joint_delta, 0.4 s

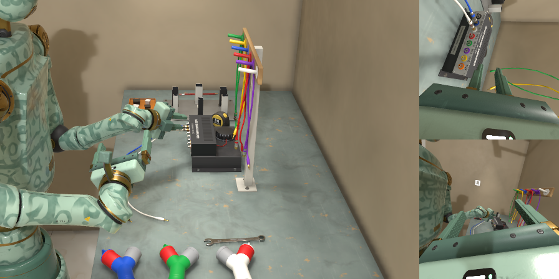R joints 65 84 -80 108 -8 81 -165, 389 -257 1136, 7 96 26, 91 -17 39, 110. L joints 14 -6 -20 111 -34 -91 -22, 526 241 949, 70 62 -34, 37 9 92, 27. Torso joints 331. Base. Camera 506 -1424 1759, 6 88 -46, 100 -5 3

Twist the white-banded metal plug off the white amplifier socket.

R499499499499500501499500 L552478597473590341704500 B500500500
